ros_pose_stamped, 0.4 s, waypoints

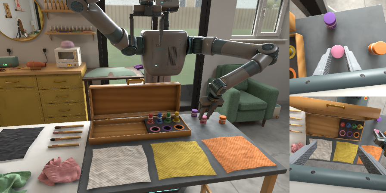R 405 -178 511, 0 0 -100, 0 100 0, 128. L 368 199 51, -42 -1 -91, -1 100 0, 39. Base. Camera 1376 -341 600, -92 15 -36, 16 99 1
right_pose: {position: {x: 0.4051, y: -0.1784, z: 0.5110}, orientation: {x: 0.000, y: -1.000, z: 0.000, w: 0.001}}
right_gripper: {position: 0.1280}
left_pose: {position: {x: 0.3682, y: 0.1985, z: 0.0514}, orientation: {x: 0.006, y: -0.977, z: 0.003, w: 0.213}}
left_gripper: {position: 0.0387}
base: {forward: 0.0000, left: 0.0000, turn_left: 0.000}

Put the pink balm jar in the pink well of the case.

right_pose: {position: {x: 0.4050, y: -0.1784, z: 0.5110}, orientation: {x: 0.000, y: -1.000, z: 0.000, w: 0.001}}
left_pose: {position: {x: 0.3689, y: 0.1985, z: 0.0641}, orientation: {x: 0.006, y: -0.977, z: 0.003, w: 0.214}}
left_gripper: {position: 0.0308}
base: {forward: 0.0001, left: 0.0000, turn_left: 0.000}
